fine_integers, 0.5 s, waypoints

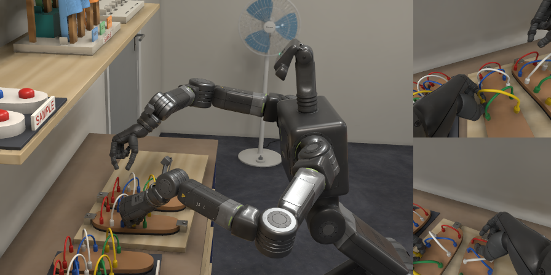R 625 75 152, 7 46 -88, 99 -15 0, 9, tips 15 30 124, 15 64 126, 6 44 74, -10 40 66, -22 39 59. L 579 250 58, 3 -41 -91, -100 1 -4, 0, tips 15 -38 123, 16 -57 125, 7 -45 63, -10 -43 57, -22 -42 51. Base. Camera 469 1746 911, -6 -93 -37, -100 5 3
62470,7463,15220,-21039,-18095,-5201,944,1486,2955,12436,1509,6448,12552,627,4350,7404,-969,3999,6570,-2167,3950,5911,57946,25019,5777,19844,-20176,4685,0,1500,-3756,12330,1647,-5712,12471,661,-4495,6334,-988,-4292,5664,-2219,-4182,5114,0,0,0

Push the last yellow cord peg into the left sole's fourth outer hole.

62507,7484,15183,-21038,-18116,-5206,946,1479,2969,12434,1491,6462,12571,617,4374,7368,-972,3991,6570,-2144,3950,5890,57910,25105,5626,19808,-20266,4506,948,1477,-2945,12460,1432,-6411,12571,567,-4366,7391,-977,-4009,6563,-2119,-3882,5914,4,3,1
